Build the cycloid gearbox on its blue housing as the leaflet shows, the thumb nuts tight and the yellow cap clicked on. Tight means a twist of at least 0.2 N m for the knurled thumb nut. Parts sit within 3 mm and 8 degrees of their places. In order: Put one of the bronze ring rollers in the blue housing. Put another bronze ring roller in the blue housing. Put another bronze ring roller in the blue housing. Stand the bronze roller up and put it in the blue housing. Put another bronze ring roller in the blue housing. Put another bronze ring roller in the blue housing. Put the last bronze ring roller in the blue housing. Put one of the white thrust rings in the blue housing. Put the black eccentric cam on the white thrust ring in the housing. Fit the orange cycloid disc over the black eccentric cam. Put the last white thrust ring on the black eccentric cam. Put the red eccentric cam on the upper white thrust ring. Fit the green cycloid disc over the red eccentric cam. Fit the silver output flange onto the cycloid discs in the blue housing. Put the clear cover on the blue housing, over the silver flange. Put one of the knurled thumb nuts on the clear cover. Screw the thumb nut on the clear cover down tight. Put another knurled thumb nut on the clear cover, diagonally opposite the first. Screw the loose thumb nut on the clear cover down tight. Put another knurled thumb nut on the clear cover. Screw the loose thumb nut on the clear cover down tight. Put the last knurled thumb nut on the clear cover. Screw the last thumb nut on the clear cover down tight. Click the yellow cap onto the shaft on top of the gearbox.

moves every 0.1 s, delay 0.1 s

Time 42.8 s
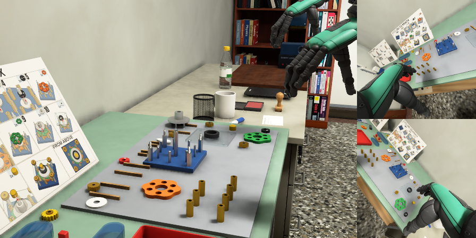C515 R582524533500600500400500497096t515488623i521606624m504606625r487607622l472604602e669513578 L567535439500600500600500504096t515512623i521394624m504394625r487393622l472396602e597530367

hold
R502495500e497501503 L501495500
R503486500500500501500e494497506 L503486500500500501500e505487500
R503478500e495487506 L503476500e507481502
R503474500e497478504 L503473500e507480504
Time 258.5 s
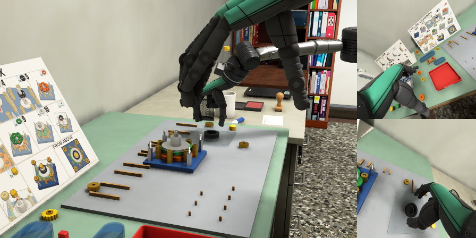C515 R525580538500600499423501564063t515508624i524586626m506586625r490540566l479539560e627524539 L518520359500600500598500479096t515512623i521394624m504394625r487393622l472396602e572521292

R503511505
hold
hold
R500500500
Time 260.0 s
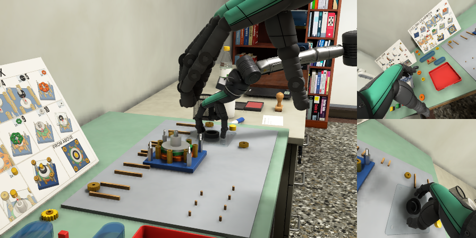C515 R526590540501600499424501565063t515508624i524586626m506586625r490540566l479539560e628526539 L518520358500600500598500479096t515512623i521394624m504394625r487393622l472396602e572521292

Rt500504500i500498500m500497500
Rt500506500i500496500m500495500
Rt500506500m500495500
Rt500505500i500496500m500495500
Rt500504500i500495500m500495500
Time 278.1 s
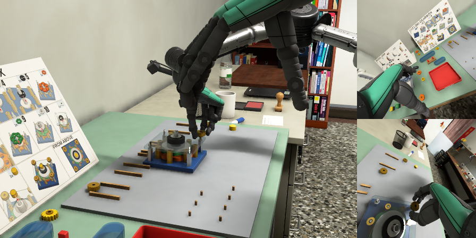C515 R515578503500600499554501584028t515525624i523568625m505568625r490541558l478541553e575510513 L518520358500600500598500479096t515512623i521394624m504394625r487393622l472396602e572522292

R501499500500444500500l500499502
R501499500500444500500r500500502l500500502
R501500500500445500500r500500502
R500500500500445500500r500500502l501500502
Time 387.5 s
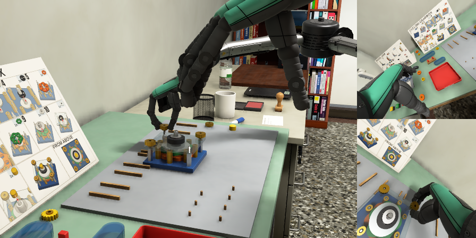C515 R492576511500600498405500531018t515529625i524562625m505562625r490542556l478542551e596520531 L518520358500600500598500479096t515512623i521394624m504394625r487393622l472396602e572522292

R500503500
hold
R501502500t501518494m501493497r500501500
hold
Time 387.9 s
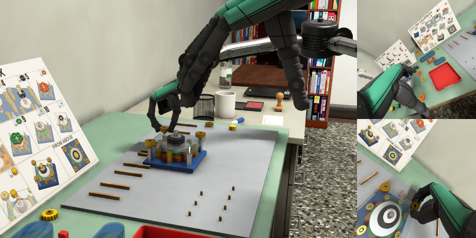C515 R492577510500600499405501531018t515529625i524562625m505562625r490542556l478542551e595520531 L518520358500600500598500479096t515512623i521394624m504394625r487393622l472396602e572522292

hold
R501500500501518500500
R501499500501535499500t500516496i499492498m500494498
R500499500501543499500t500515496i499492498
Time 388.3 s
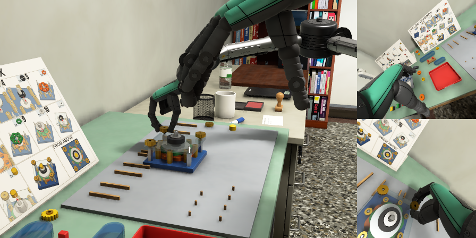C515 R492577510500600499412500547018t514530624i524563625m506563625r490543556l478542551e594520531 L518520358500600500598500479096t515512623i521394624m504394625r487393622l472396602e572522292

R500499500501543499500t501514497
R501499501501543500500t502513497i499493498m500494498
R501499501500543500500t502511497i499495498m500495498e470496474
R501499500500543499500t502509498i499496499m500496499
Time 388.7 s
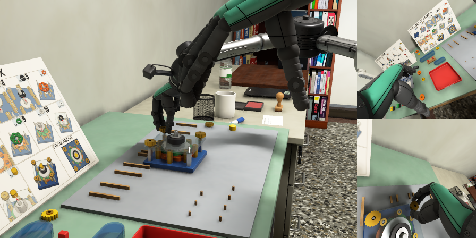C515 R492577511501600499456501590019t514529625i525562626m507563625r490543556l478542551e583518523 L518520358500600500598500479096t515512623i521394624m504394625r487393622l472396602e572522292

R500499500501543499500t501507498i499497499m500497499l500499501
R500499500501543499500t501506498m500498499r500499502
R501499500500543500500t501504499i499498499
R501499500500542500500t501502500i500499500m500499500r500500501
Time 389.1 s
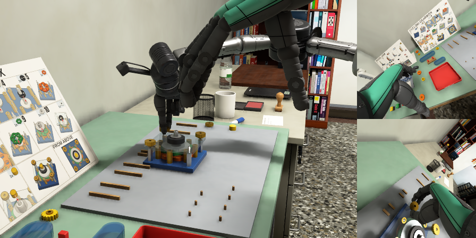C515 R492577511501600499519501598020t514528625i525562625m507563625r490542557l478541552e570519510 L518520358500600500598500479096t515512623i521394624m504394625r487393622l472396602e572522292

R500499500500539500500t501500500i500501500m500501500r500501499l500501499
R500499500501525500500t500499500i500502500
Rt500499500i500502500m500502500
R501500501500501500500t500498500i500502500m500502500r500500499
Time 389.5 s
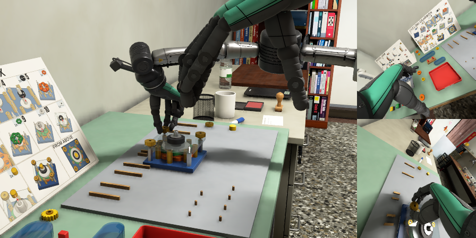C515 R491577511501600499560500580023t514527625i525564625m507565626r490543557l478542551e561523496 L518520358500600500598500479096t515512623i521394624m504394625r487393622l472396602e572522292

Rt500496500i500505500m500505500r500499501l501500501
R500500501500500500500t501498500i499504500m500504500r500498504l501498503
R500500500l501498505
R500500500500495500500r500497504l500499503
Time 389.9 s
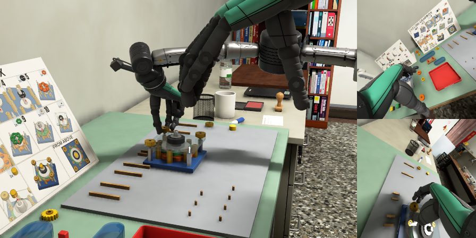C515 R492577511501600499560500580030t514524625i524569625m507569626r490542559l478541553e560524495 L518520358500600500598500479096t515512623i521394624m504394625r487393622l472396602e572522292

R500499500500478500500r500499505l501498503
R500499501500463501500t500501500l501498503
R501499501500453500500r500501503
R501499500500448500500r500500502l500500502
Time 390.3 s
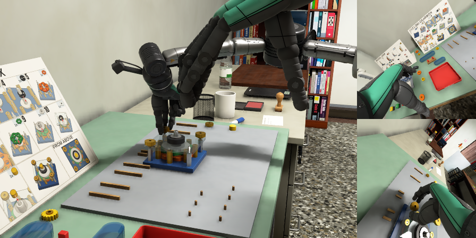C515 R492578511501600499527500596030t515524625i524569625m507569626r490540564l479538557e565521504 L518520358500600500598500479096t515512623i521394624m504394625r487393622l472396602e572522292

R501499499499445500500
R501500499499444500500
R501500500500444500500l500501501
R501499500500444500500t500503500i500498500m500498500
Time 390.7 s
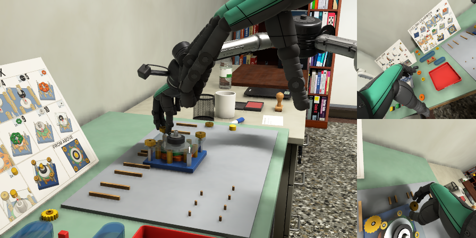C515 R492577511502600500448501586029t515525625i524569625m507569626r491540565l479539559e580518521 L518520358500600500598500479096t515512623i521394624m504394625r487393622l472396602e572522292

R500499500499445501500t500507500i500495500m500494500l500500501
R500499501499447501500i500494500e529507518
R500499501499461501500t500502499i500499499m500499499
R499499501499481501500t501509497i499494498m499496498r499501499l500500499
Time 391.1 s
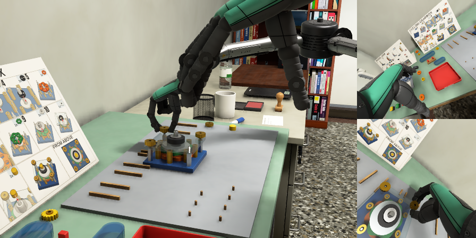C515 R492577511501600501403501525021t515529625i524566626m507565626r491540566l479539560e595520531 L518520359500600500598500479096t515512623i521394624m504394625r487393622l472396602e572522292

Rt502517494i498491497m499493496r500500497l501500497
Rt502521493i498489497m499491497
Rt502524492i498489497m500491497r500500497l501501497
R500499500500515500500t502523492r500500497l501500497
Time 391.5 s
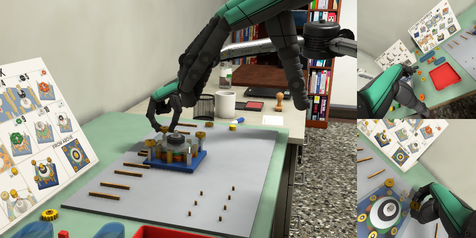C515 R492577511500600500401500516018t515531624i524565625m506563624r491540563l479539557e597521532 L518520358500600500598500479096t515512623i521394624m504394625r487393622l472396602e572522292

R500500500500537500500t502526490i498488496m500491496
R500500500500551500500t502522492i498489497m500492497r500500497l500500498
R499500500500556500500r500500497l500500498
R499500501500557500500l500500498
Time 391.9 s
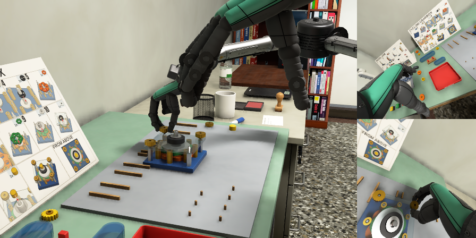C515 R492577510501600499430501572018t514531624i524564625m506563625r491540559l479539554e588519527 L518520358500600500598500479096t515512623i521394624m504394625r487393622l472396602e572522292

R500500501501557499500t503524491i498488496m500491496r500501498l500501498
R500500501501557499500t503522492i499490497m500492497
R500500501501557499500t503519493i499491497m500494497
R500500501501554499500t501510498i499496499m500497499
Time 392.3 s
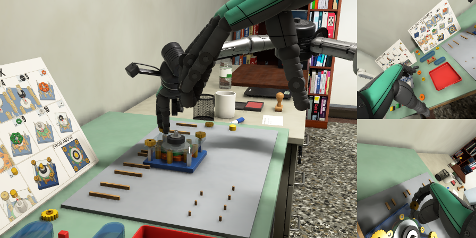C515 R492577510501600499495501600018t514531624i524564625m507563625r491541557l479540552e575519516 L518520358500600500598500479096t515512623i521394624m504394625r487393622l472396602e572522292

R500500502500550499500t501500500i499501500m499500500r500499501l500499501
R501500501500543500500t501499500i499502500m500501500
R501500500501524500500t502499500i500503500m500502500
R501500500501503500500t502499500i500503500m500503500
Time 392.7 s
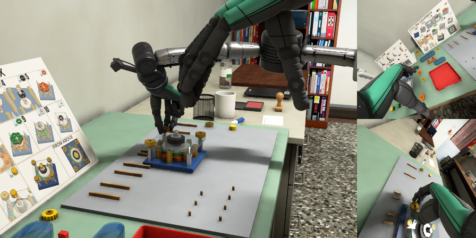C515 R491578511500600499559501581023t513527624i523566625m506565625r491540558l478539553e561524496 L518520358500600500598500479096t515512623i521394624m504394625r487393622l472396602e572522292

R501499501500480500500t501498500i500504500m500504500
R501499501500462500500i500501500m500502500
R501500501500452500500
R500500500500448500500
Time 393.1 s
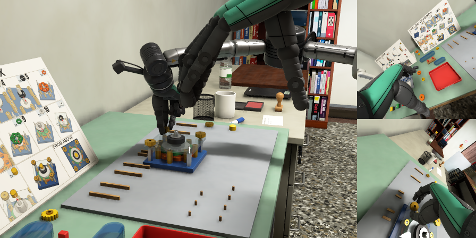C515 R492578511501600499525501597028t514525624i523568625m506568625r491540558l478539553e566522505 L518520359500600500598500479096t515512623i521394624m504394625r487393622l472396602e572522292

R500499500500446500500
R501499499500445500500
R501500500499444500500t501500499i500501500m500501500r500500502l500500502e540498534
R501500500499444500500t501502500m500500501r499500506l500500507
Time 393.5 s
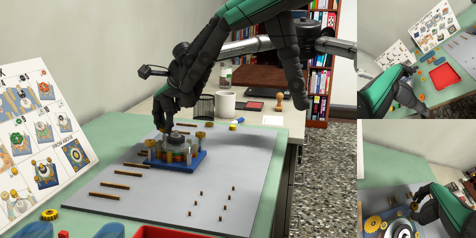C515 R492578511501600500448501586027t514525624i523568625m506567625r491540558l478539553e581519521 L518520358500600500598500479096t515512623i521394624m504394625r487393622l472396602e572522292

R500499500499445500500t501505500i500497500m500496500r499501507
R500499501499447501500t500504500m500496500
R500499501499461501500t500504500m500495500
Rt500501500i500501500m500499500
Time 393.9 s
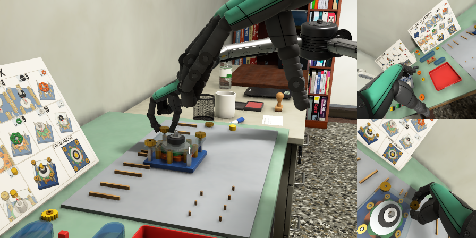C515 R492577511501600501403501525022t515529624i524567625m506565625r490540565l478539560e595521531 L518520359500600500598500479096t515512623i521394624m504394625r487393622l472396602e572522292

R499499500500511501500t502517495i499492498m500492497r500500499l501500498
R500500499500537500500t504532487i498484495m499486493r500500497
R499499499500551500500t505537482i498481493m499483491l501500497
R499499500500556500500t505534484i498483494m499484492r500500497l501500497
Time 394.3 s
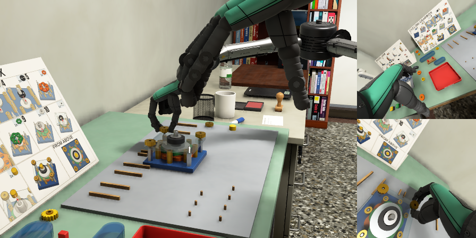C515 R492578511501600500413501549018t514532624i524566625m506564625r490540564l479539558e594521531 L518520358500600500598500479096t515512623i521394624m504394625r487393622l472396602e572522292

R499499500500557501500t506533485i497483494r500500497
R498498500501557500500t507530487i497484495m500487495l501500498
R498498501501557500500t507527489i497486496m500489496r500500497l500500498
R498499501501557500500t507523491i498489497m500492497
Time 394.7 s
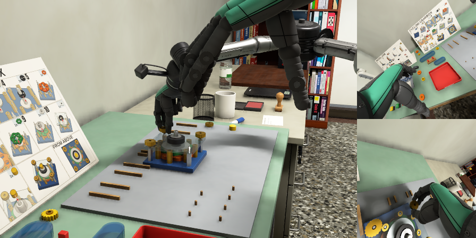C515 R492578510501600499475502597016t512532624i524564625m506562624r490540561l479539555e579520521 L518520358500600500598500479096t515512623i521394624m504394625r487393622l472396602e572522292

R498499501501553500500t504512496i499495498m500496498r500500499
R499499502501548499500t500501500i500501500m500500499r500500501l500500501
R499499502501542500500t501500500i500502500m500501500
R500499501500526500500t501500500i500503500m500501500
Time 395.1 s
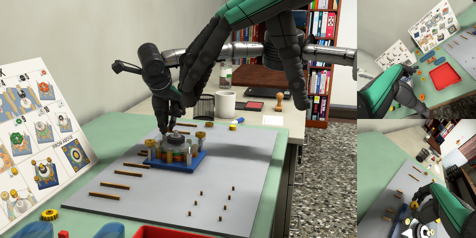C515 R492578511501600499547501589019t510529624i524564625m506562624r490540560l479540555e565524503 L518520358500600500598500479096t515512623i521394624m504394625r487393622l472396602e572522292

R500499501500506500500t503500500i500503500m500502500r500500501
R500499502501482500500t502498499i500504500m500503499
R500499502501464500500t503498499i500502500m500503499
R501499501500454500500i500499500
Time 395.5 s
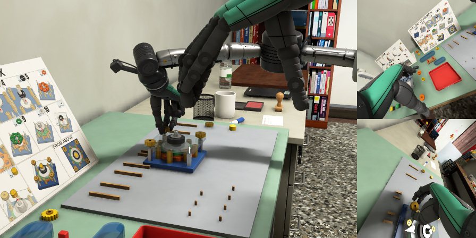C515 R491578511501600499543500590025t511527624i524569625m506566624r490540561l479540555e563524500 L518520358500600500598500479096t515512623i521394624m504394625r487393622l472396602e572522292

R501500500499448500500m500499500
R501500499499445500500m500499500
R501499499500445500500t500501500e538493537
R501499500500445500500
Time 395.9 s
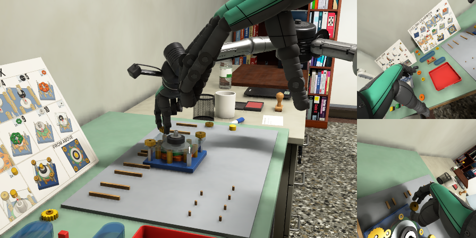C515 R492578511501600500468501595026t513526623i524567625m506566623r490540561l479540555e576521518 L518520358500600500598500479096t515512623i521394624m504394625r487393622l472396602e572522292

R500499500499445500500t502498501i499501501m501503502r500500504l500500504
R501500500499445500500t502502501i499497501m501499502r500500505
R500500500499446501500m501498501
R500499501499459501500t501504501i500495500m500495501
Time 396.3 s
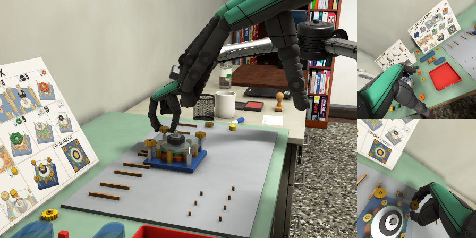C515 R492577511502600501409501542026t515526624i524567626m506567625r490540565l478539559e592521530 L518520358500600500598500479096t515512623i521394624m504394625r487393622l472396602e572522292

R499499501499480501500t500504500i500499499m500499500
Rt501506498i499494498m500497498
R500499500t502519494i498488497m499492496r500500498l501500498
Rt503529488i498483495m499486494r500500497
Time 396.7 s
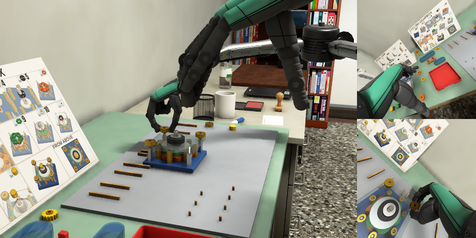C515 R492577511500600501401500516021t515529624i524565625m506564625r490540566l478540559e597523532 L518520358500600500598500479096t515512623i521394624m504394625r487393622l472396602e572522292

R500499500500512500500t503531487i498482494m499485494l501500497
R500500500500534500500i498483494m500487495r500500497
R500500499500550500500t503528489r500500497l500500498
R500500500500556500500t504525491i497486495m500490496l500500498
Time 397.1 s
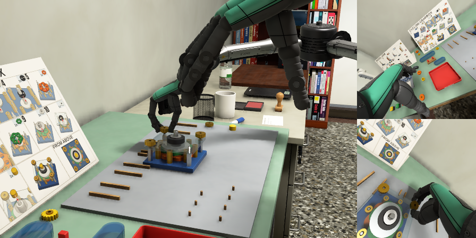C515 R492578511501600500411501546017t514531623i525563625m506562625r490540562l479540556e595522531 L518520358500600500598500479096t515512623i521394624m504394625r487393622l472396602e572522292

R499500500500557500500t505520493i497488496m500491496r500500497l500500498
R499500500501557499500t505516495i497491497m500493497l500501498
R500500501501556499500t505513496i497493498m500495498r500501497l500501498
R500499501501556499500t505511497i498494498m500497499l500501498
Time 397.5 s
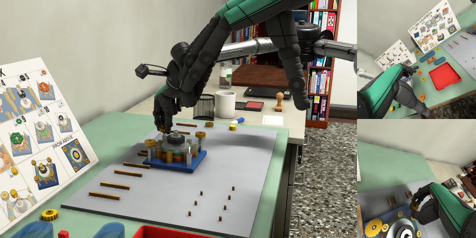C515 R492578511500600499483501599018t513529624i524563625m506562625r490540559l479540553e575522517 L518520358500600500598500479096t515512623i521394624m504394625r487393622l472396602e572522292

R500500501500554499500t502506499i499497500m500498500r500500499l500500499
R500500500500550499500t499501500i501500500m500501500r500499501l500499501e469505453
R500500500500544499500t499500500i501501500
R500499500501526500500t500500499i501502500m500502500
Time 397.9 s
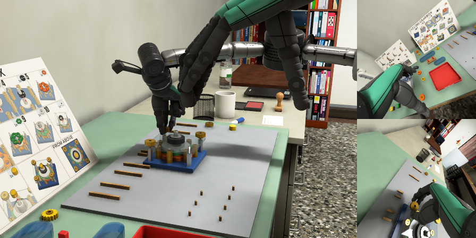C515 R492578511501600499547501588021t512527624i525563626m506563625r490540558l478540553e565524504 L518520358500600500598500479096t515512623i521394624m504394625r487393622l472396602e572522292

R500500500500505500500t501499500i500503500m500502500
R501500501500481500500t501498500i500503500m500503500e511490521
R501499501500463500500t501496500i500504500m500504500
R502499500500453500500t501497500m500502500
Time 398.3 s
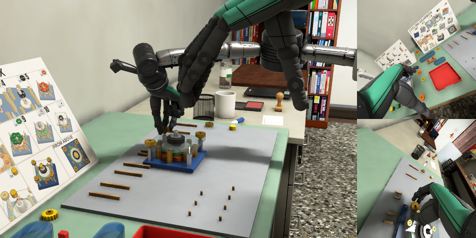C515 R491578511501600499543500590025t513526624i525566626m506566625r490539559l478540554e562523500 L518520358500600500598500479096t515512623i521394624m504394625r487393622l472396602e572522292

R501500499500448500500
R500500499500446500500t501500500i499501500r500500503l500500502
R500500499499445500500t501501500m500501500l501499503e538501539
R501499500499445500500
